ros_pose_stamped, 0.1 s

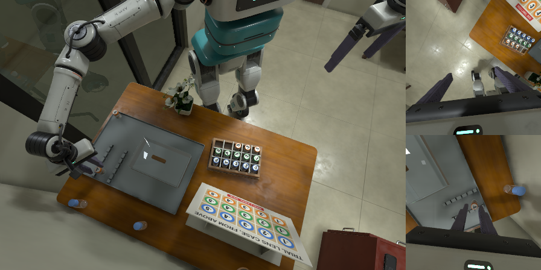R 342 -719 87, 0 1 -100, 21 -98 -1, 32. L 420 133 379, 0 0 -100, 0 -100 0, 128. Base. Camera 652 -419 852, -34 15 -93, 38 93 1
right_pose: {position: {x: 0.3421, y: -0.7186, z: 0.0868}, orientation: {x: -0.994, y: -0.107, z: -0.002, w: 0.006}}
right_gripper: {position: 0.0316}
left_pose: {position: {x: 0.4199, y: 0.1329, z: 0.3793}, orientation: {x: 1.000, y: 0.001, z: 0.000, w: 0.000}}
left_gripper: {position: 0.1280}
base: {forward: 0.0000, left: 0.0000, turn_left: 0.000}

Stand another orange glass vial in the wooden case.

right_pose: {position: {x: 0.3423, y: -0.7207, z: 0.0768}, orientation: {x: -0.994, y: -0.107, z: -0.001, w: 0.001}}
left_pose: {position: {x: 0.4197, y: 0.1332, z: 0.3794}, orientation: {x: 1.000, y: 0.001, z: 0.000, w: 0.000}}
base: {forward: 0.0001, left: -0.0002, turn_left: 0.000}
